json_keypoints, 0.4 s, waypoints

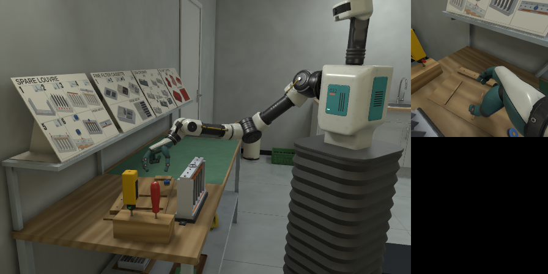R 568 -474 138, 27 42 -86, 87 -48 4, 63, tips 15 8 124, 24 86 125, 6 86 125, -10 40 66, -21 39 60. Base. Camera 1118 667 580, -56 -80 -23, -82 57 2
{"arm": {"points": [535.3, -524.5, 241.9, 531.7, -453.6, 136.5, 604.5, -494.0, 139.8], "thumb": [15.1, 7.6, 123.8], "index": [24.2, 86.1, 124.9], "middle": [6.4, 85.6, 125.3], "ring": [-9.8, 39.8, 65.9], "little": [-21.2, 39.0, 59.6]}, "base": [0.0, 0.0, 0.000]}

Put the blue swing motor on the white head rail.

{"arm": {"points": [460.7, -592.6, 204.4, 427.9, -562.5, 85.4, 506.2, -590.7, 85.8], "thumb": [15.0, 6.8, 123.8], "middle": [6.4, 85.5, 125.3], "ring": [-9.9, 39.8, 65.9], "little": [-21.0, 39.1, 59.5]}, "base": [0.0, -0.1, 0.000]}
